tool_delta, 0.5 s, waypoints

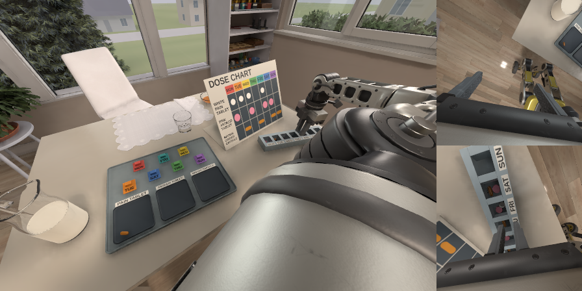R 361 413 492, 1 100 1, 22 0 -98, 19. L -360 126 -210, 0 100 0, 67 0 74, 110. Base. Head -48 46. Camera 1234, 0 72 70, 100 0 0

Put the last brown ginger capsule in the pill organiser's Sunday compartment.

R313564496500499507500 L500500500 B500500500
